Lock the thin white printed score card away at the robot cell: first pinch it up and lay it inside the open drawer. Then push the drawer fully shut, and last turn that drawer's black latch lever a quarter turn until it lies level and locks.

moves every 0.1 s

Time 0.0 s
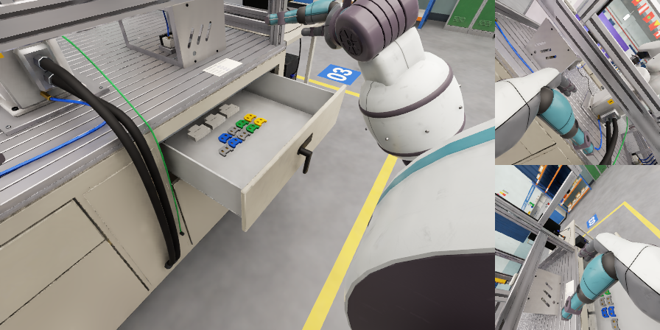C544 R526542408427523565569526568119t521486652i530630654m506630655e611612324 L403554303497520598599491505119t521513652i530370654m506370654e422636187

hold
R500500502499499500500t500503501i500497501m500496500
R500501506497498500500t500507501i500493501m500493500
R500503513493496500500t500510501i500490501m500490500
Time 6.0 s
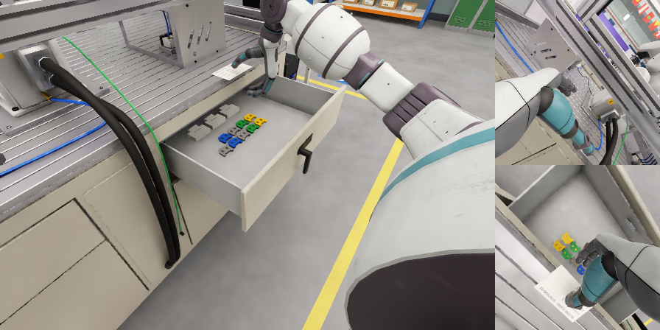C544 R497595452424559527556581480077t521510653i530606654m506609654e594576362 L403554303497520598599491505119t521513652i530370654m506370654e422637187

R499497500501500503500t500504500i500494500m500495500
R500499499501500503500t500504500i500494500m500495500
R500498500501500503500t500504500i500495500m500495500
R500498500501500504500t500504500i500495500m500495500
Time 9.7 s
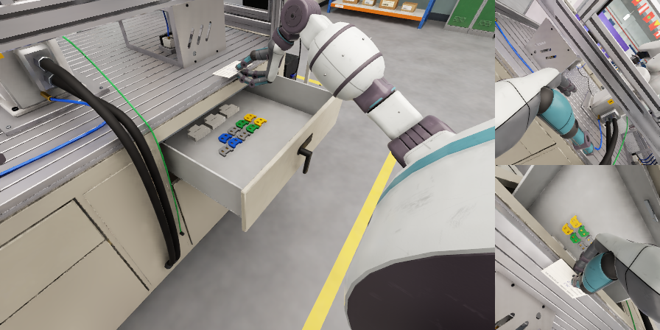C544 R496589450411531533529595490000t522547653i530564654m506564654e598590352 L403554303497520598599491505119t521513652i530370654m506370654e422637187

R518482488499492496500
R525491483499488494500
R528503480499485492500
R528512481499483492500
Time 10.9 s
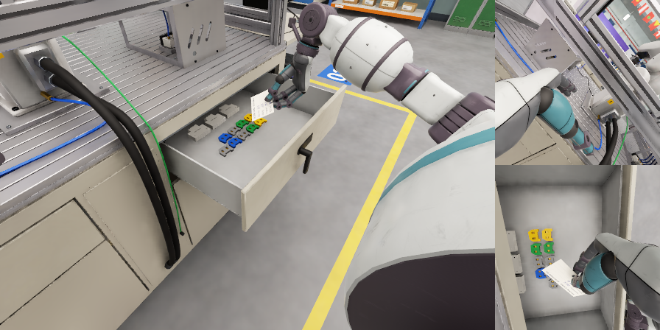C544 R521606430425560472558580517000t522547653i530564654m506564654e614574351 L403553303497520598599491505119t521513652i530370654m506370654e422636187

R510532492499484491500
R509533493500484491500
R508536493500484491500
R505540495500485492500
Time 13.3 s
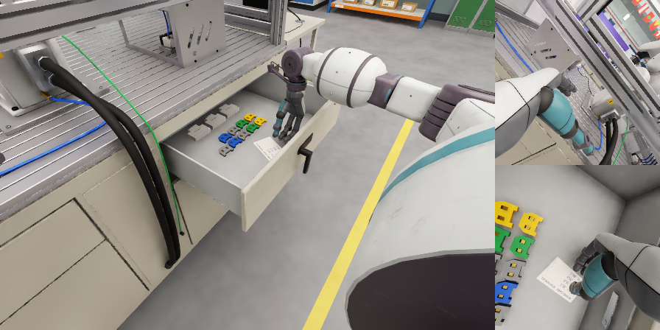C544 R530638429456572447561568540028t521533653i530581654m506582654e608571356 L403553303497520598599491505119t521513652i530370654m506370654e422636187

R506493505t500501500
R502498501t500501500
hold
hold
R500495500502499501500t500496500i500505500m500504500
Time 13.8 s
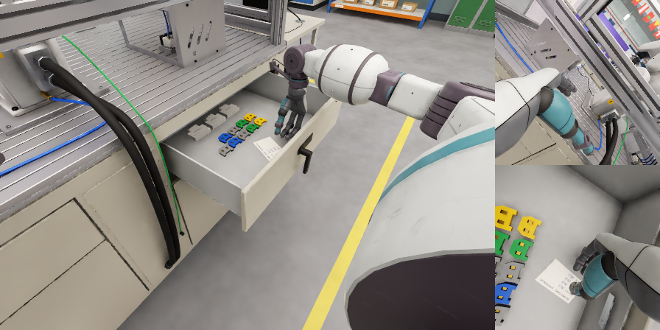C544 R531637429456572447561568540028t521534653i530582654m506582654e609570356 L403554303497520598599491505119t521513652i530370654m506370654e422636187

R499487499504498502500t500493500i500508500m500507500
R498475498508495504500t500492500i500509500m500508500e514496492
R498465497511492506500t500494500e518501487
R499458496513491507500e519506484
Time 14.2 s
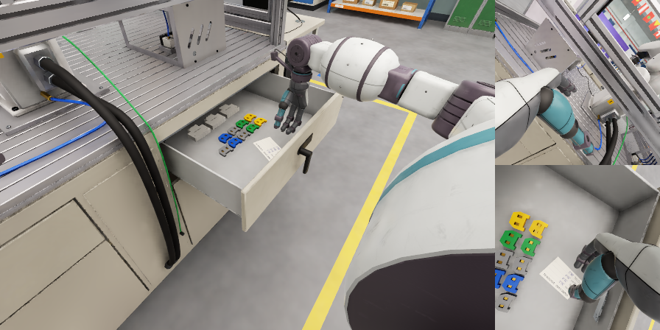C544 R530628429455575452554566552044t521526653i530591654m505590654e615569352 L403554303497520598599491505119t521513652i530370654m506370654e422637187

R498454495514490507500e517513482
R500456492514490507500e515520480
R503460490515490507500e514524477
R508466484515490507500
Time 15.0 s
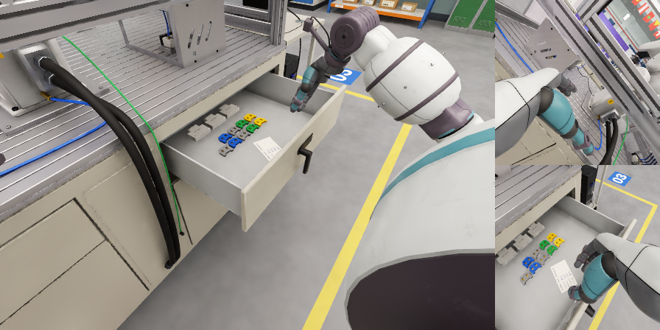C544 R537601416452584476527540587046t521525653i530591654m505591654e629593324 L403554303497520598599491505119t521513652i530370654m506370654e423637187

R533500454517493504500
R532506455517493503500
R529512458517493502500
R522522464517494501500
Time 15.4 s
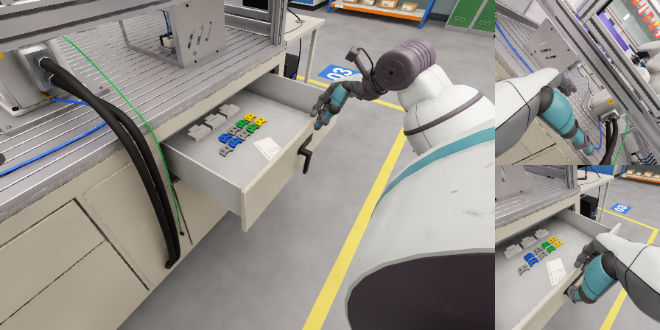C544 R553602397450586497516513598046t521525653i530591654m505591654e634611291 L403554303497520598599491505119t521513652i530370654m506370654e422637187

R515533470518495500500
R507545479518495498500
R501553486517496497500
R497554490515497497500
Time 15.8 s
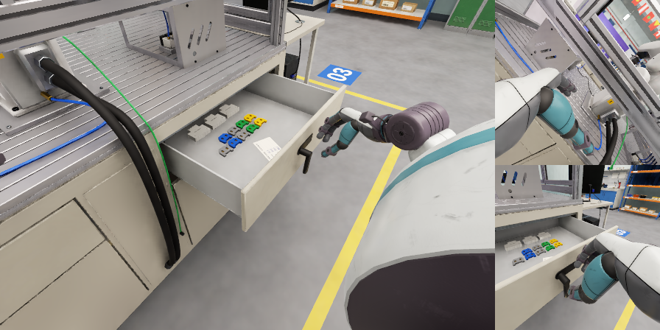C544 R557619388452586516509486599046t521525653i530591654m505591654e628623259 L403554303497520598599491505119t521513652i530370654m506370654e422637187

R496549492514497497500
R496536494511498498500e491504466
R498523496506499499500e499499480
R499511498503500500500e499499491
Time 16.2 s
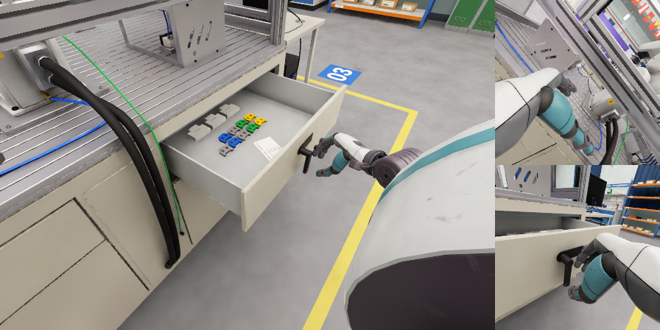C544 R556634386455585528505471595046t521525653i530591654m505591654e623625243 L403553303497520598599491505119t521513652i530370654m506370654e422636188

R499504500e498500497
Re499500500
hold
R499501500t500502500m500499500
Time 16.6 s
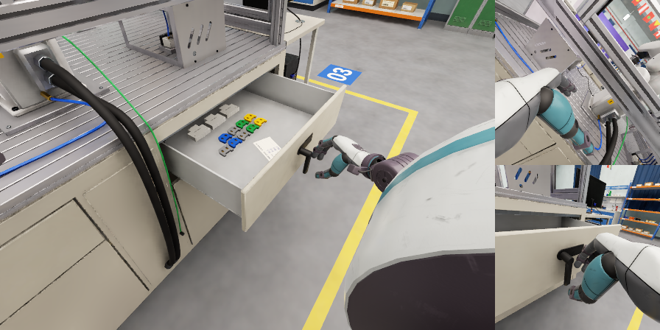C544 R556635386455584529505470595046t521525653i530591654m505591654e623626242 L403554303497520598599491505119t521513652i530370654m506370654e422636187

R497505502t500505500i500496500m500495500
R493511505
R487518510
R483520513t501500500i500501500m500501500
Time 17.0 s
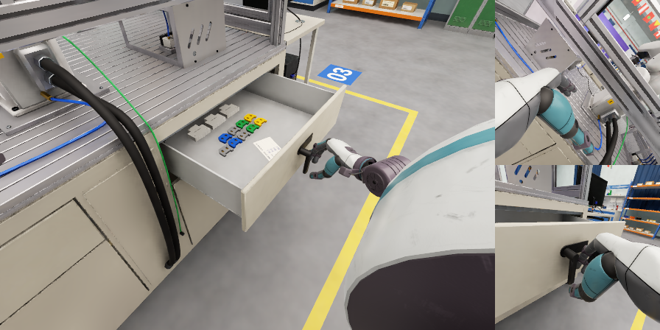C544 R552641389455584529505470595038t521529653i530588654m506586654e620628244 L403554303497520598599491505119t521513652i530370654m506370654e422636187

R482514513t501503500i500499500m501500500
R483505513500501500500t501509498i500495499m500498499
R478500516501504501500t501511498i500493499m500496499e484513519
R470500520501507502500t500509498i500495499m500496499e473519521
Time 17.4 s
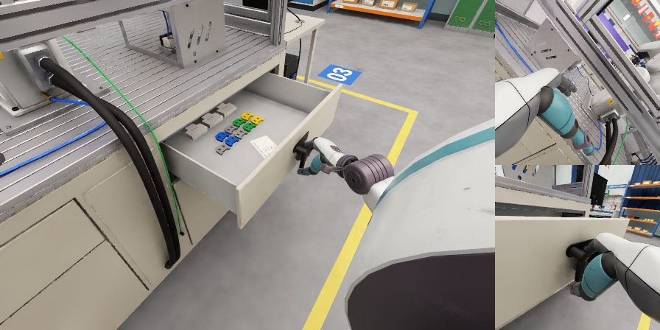C544 R543643396455584532509469595027t522536652i529582653m506584653e613634251 L403553303497520598599491505119t521513652i530370654m506370654e422636188

R462500526502509502500t499494501i500504502m500501501e460525525
R457500530502511503500t498491502i501507502e452527529
R454500533503512503500t499490502i501509503e451523533
R453500533503512503500t500497500i501509502e452519534
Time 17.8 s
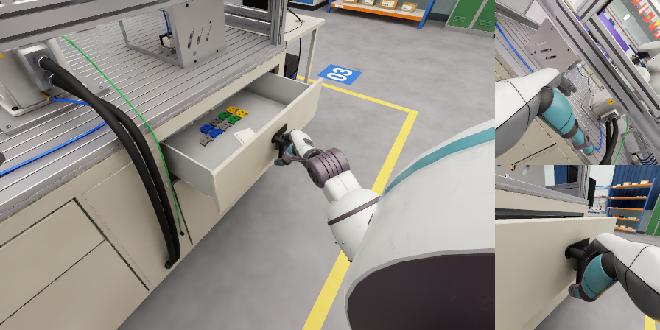C544 R526644409457580541526467591036t521528654i530583654m506586654e595644263 L403553303497520598599491505119t521513652i530370654m506370654e422637188

R453500533503512503500t500501500i501509502e450516534
R454500533503513503500e451512534
R454500533503513503500t500501500i501506501e454508535
R454500533503512503500e451506534
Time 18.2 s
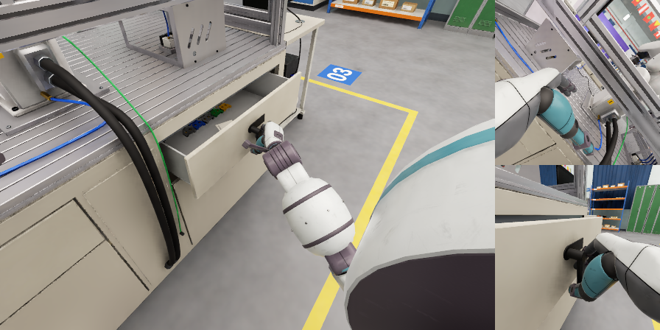C544 R507644423462577551544466583037t521529653i530588655m506586654e575649277 L403554303497520598599491505119t521513652i530370654m506370654e422636188

R456500531503511503500e454503533
R460499528502510503500e459499530
R469499521502508502500i500502500e466498522
R478499515i500501500
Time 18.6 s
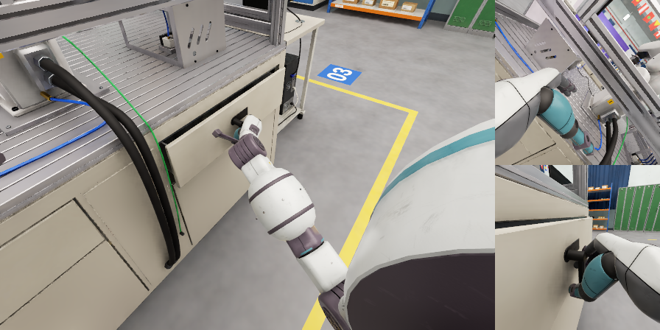C544 R492644434467574558555465576038t521530653i530591656m506586654e557650289 L403554303497520598599491505119t521513652i530370654m506370654e423636187

R484500511501502500500i500499499
R486500510i500498499
R488500509i500497499
R490500507
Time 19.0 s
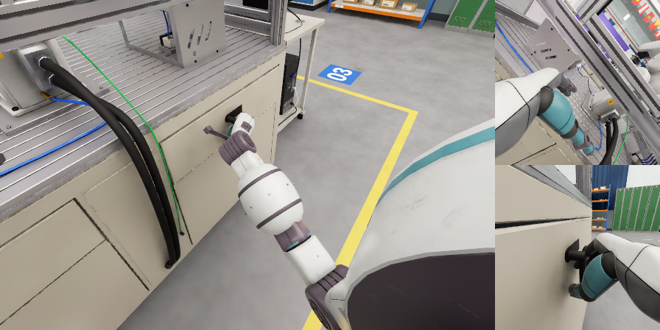C544 R487643438468574559556465575037t521530653i530588654m506586654e550649293 L403554303497520598599491505119t521513652i530370654m506370654e423637187

R494500504i500497500
hold
hold
R498501501
R499501500t500502500m500498500
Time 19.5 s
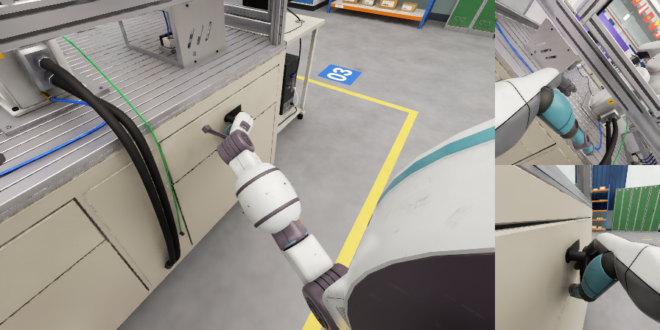C544 R486643439468574559557465574036t521530653i529587654m506586654e548649294 L403554303497520598599491505119t521513652i530370654m506370654e422637187

R501501495t500505500i501495500m500495500
R504501491
R507501491t500505500i500495500m500495500
R506500495t500504500i500495500m500495500
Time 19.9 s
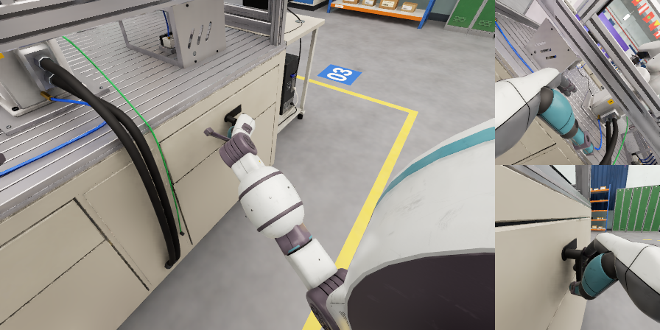C544 R488644436467574559556465575025t521535653i530581655m506580655e550650291 L403554303497520598599491505119t521513652i530370654m506370654e422637187

R504500497t500504500i500495500m500495500
R502500499500499500500t500504500i501500500m500495500
R503500502503497498500t500504500i500501500m500495500
R504500505506495496500t500504500m500495500e521498503
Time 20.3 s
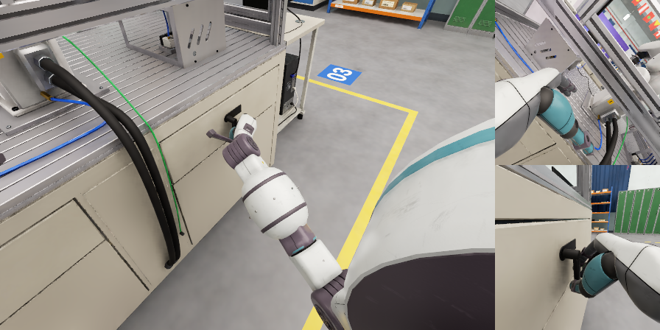C544 R489643436467573560554463575019t522538653i530581655m506575655e553650291 L403554303497520598599491505119t521513652i530370654m506370654e423637187

R506499508509492494500t499500500m500495500
R508498511512490492500t500504499i500497499m500499499
R509497511513489492500t501511497i500493498m500498499
R508496511513489492500t502520494i500489497m500497498
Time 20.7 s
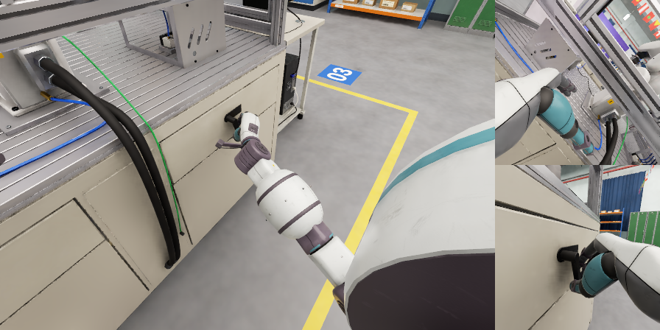C544 R492642440466566567537444574016t522538654i530577654m506572654e566648293 L403554303497520598599491505119t521513652i530370654m506370654e423637187

R507493510513489492500t502521494i500490497m500496498
R507490509513488492500m500495498
R507489508513488492500
R506487507513489493500e520493505
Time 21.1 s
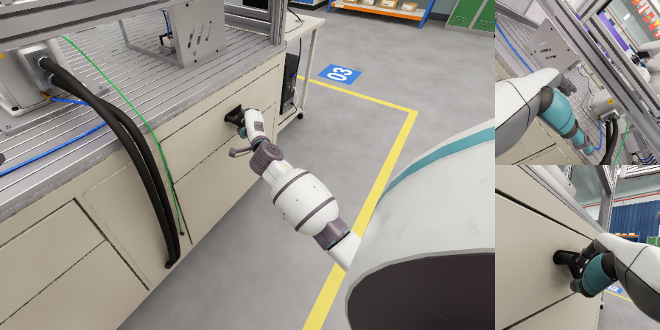C544 R494639444463559572519429568014t521539654i530574653m505572654e577645295 L403554303497520598599491505119t521513652i530370654m506370654e422636187

R505486506513489493500i499495499
R504485505513488492500
R502484503513488492500
R501484502513488493500i500498499
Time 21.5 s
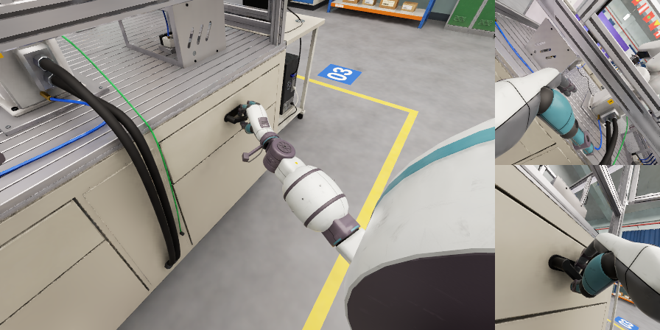C544 R496633447457548577496414552015t519537654i529572653m505573654e580643296 L403554303497520598599491505119t521513652i530370654m506370654e422636187

R500482500512489493500
R499482498512489493500
R499485498510490494500t506523493
R498489497507492495500t507524493i500501501
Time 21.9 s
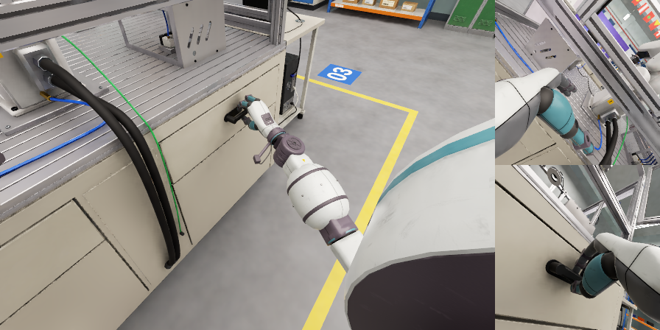C544 R496628447451540578480408535017t519534654i530571652m505573654e574646294 L403554302497520598599491505119t521513652i530370654m506370654e423636187

R498491497
R498491497501498500500t507525493i500497499m501497499
Rt504524493m501495498
hold
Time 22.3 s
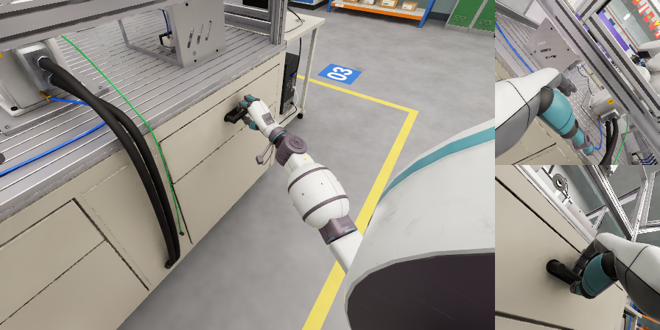C544 R496628447450539577478408532017t518533654i530570652m506571654e572646294 L403554302497520598599491505119t521513652i530370654m506370654e423636187

R498493498t503519496m500497499
R498494498t502507499i500500501m500499500
R498495498t501500500i500501500m500501500
R499496498i500502500m500502500
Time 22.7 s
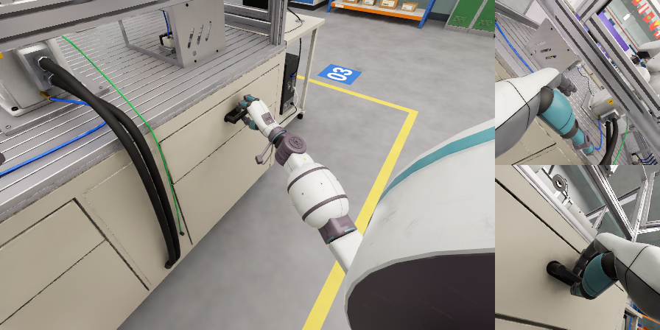C544 R496627447449539577478408532021t517529655i530570652m506571653e572646295 L403554303497520598599491505119t521513652i530370654m506370654e423637187

R500498499t502502500i500502500
Rt502503499i500503500m500502500
Rt502501499i500504500m500504500
Rt503500498i500509501m500509500
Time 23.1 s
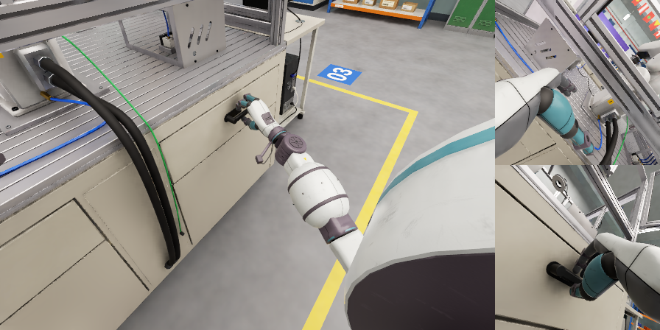C544 R496627447449539577478408532026t518527654i530574652m506575653e573646295 L403554303497520598599491505119t521513652i530370654m506370654e423637187

Rt504499498i500514502m500512501
R503500496t504497498i500516502m500513501
R508500492t504494499i500515502m500512501
R514499487t503491499i500514501m500512500
